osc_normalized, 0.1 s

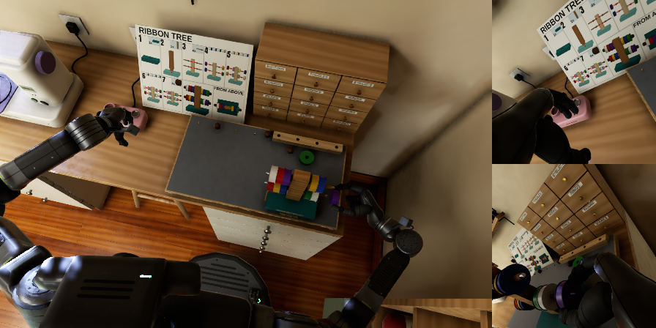R 401 -349 131, 1 98 -19, 99 -4 -14, 42, tips 15 17 124, 23 74 125, 6 74 125, -10 43 56, -22 42 51. L 475 317 187, 0 0 -100, -98 -21 0, 58, tips 15 -10 124, 24 -83 125, 6 -83 126, -10 -40 66, -21 -39 59. Base. Camera 77 -132 1059, 38 7 -92, 18 -98 0

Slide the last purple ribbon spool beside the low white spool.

[0.004, 0.013, 0.001, 0.013, 0.003, 0.000, 0.44, 0.000, 0.000, 0.000, 0.000, 0.000, 0.000, 0.000, 0.000, 0.000, 0.000, 0.000, 0.000, 0.000, 0.000, 0.000, 0.000, 0.000, 0.000, 0.000, 0.000, 0.000, -0.21, 0.000, 0.000, 0.000, 0.000, 0.000, 0.000, 0.000, 0.000, 0.000, 0.000, 0.000, 0.000, 0.000, 0.000, 0.000, 0.000, 0.000, 0.000]
